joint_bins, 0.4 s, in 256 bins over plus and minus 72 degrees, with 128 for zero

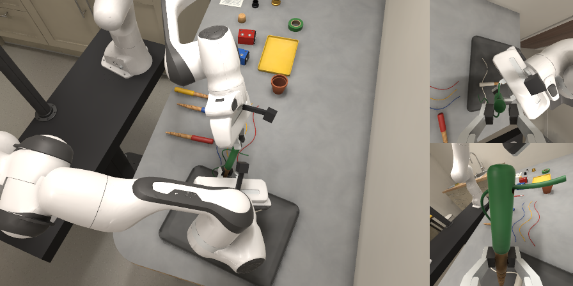R joints -5 46 16 76 53 98 77, 668 -97 205, -53 80 -27, 83 43 -36, 15. L joints -21 37 64 97 -38 34 -119, 687 -46 310, 38 -43 -82, 3 -88 48, 20. Camera 846 -472 1124, -23 43 -87, 92 38 -6

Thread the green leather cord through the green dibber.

128 128 128 128 128 128 128 0 129 147 133 118 141 134 118 64
